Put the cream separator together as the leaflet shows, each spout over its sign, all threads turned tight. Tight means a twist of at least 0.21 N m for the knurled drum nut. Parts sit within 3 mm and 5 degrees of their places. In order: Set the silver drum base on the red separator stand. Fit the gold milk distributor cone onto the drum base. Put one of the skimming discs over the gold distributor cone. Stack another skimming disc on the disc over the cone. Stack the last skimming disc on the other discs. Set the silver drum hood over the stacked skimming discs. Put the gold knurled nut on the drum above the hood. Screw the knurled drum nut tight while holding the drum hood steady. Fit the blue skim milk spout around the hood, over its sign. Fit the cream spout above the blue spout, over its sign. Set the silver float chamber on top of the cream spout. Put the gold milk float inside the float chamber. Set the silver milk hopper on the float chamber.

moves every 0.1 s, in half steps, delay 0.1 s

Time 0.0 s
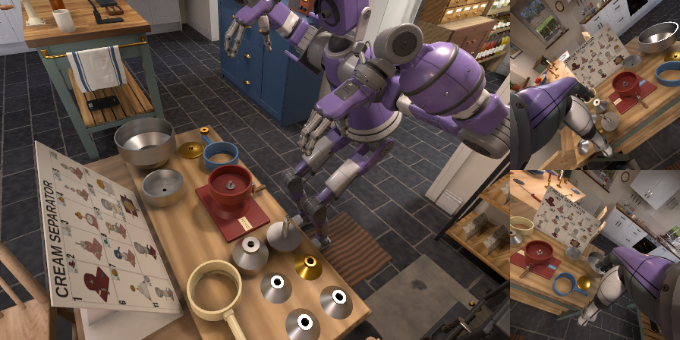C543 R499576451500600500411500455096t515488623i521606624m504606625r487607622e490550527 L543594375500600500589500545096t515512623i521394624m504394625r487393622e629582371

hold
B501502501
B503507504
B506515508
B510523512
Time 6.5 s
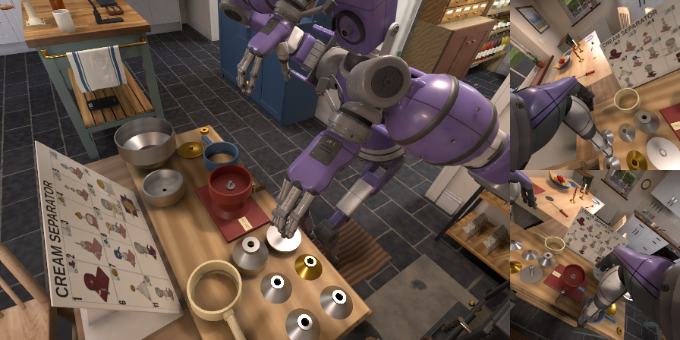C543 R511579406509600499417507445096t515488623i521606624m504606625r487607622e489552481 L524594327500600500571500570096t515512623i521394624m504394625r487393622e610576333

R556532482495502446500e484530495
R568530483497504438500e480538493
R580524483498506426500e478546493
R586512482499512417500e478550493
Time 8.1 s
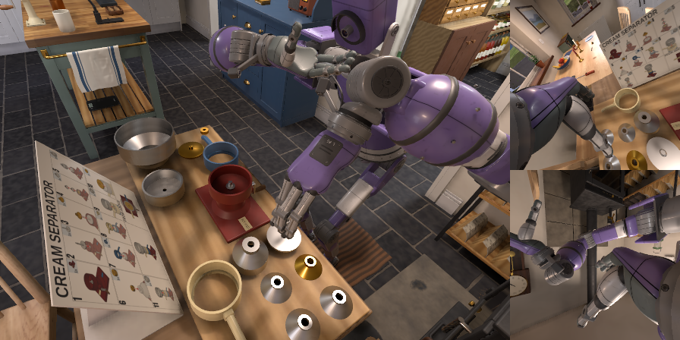C543 R528546377522438425591542493096t515488623i521606624m504606625r487607622e477590483 L524594327500600500571500570096t515512623i521394624m504394625r487393622e610576333

R355510467558540386500
R356528482556542385500
R366546499552544387500
R377560518547546390500
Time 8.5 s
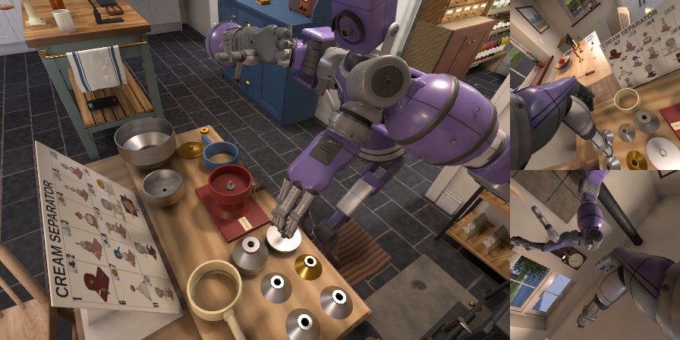C543 R497549369462483409590470468096t515488623i521606624m504606625r487607622e477587489 L524594327500600500571500570096t515512623i521394624m504394625r487393622e610576333

R388572536542548394500
R403578553536550402500
R414578568534554408500e505488534
R426576579532556414500e506482535
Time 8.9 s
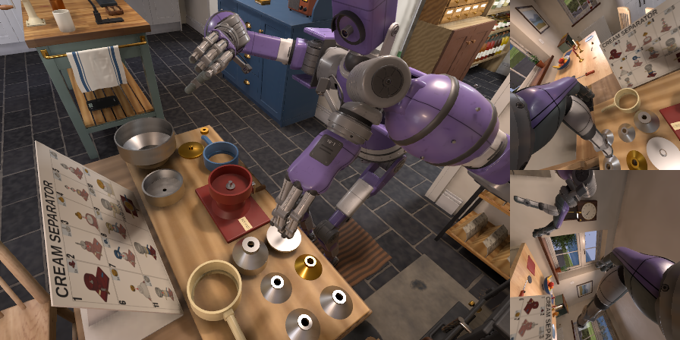C543 R473565376445546430534436432096t515488623i521606624m504606625r487607622e478583496 L524594327500600500571500570096t515512623i521394624m504394625r487393622e610576333

R437568591529558424500e507482530
R445560596525558434500e508486536
R454552598522554444500e508490536
R463544600522552451500e507494530
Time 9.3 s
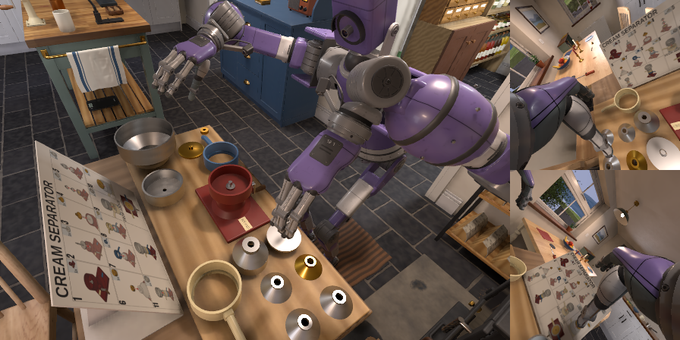C543 R460582395461584462470450419096t515488623i521606624m504606625r487607622e479580503 L524594327500600500571500570096t515512623i521394624m504394625r487393622e610576333

R471536598520548457500
R476530592519544464500
R484522585517540470500
R489518574515534476500
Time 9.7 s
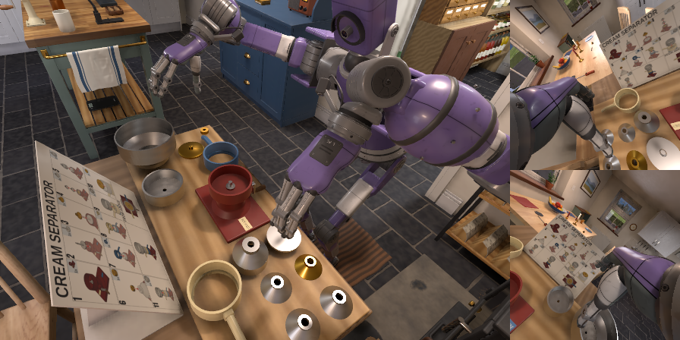C543 R454590416481597485431476432096t515488623i521606624m504606625r487607622e480579510 L524594327500600500571500570096t515512623i521394624m504394625r487393622e610576333

R493514567513528480500
R495510556510524483500
R498506546508520486500
R499504532507514490500e500502503
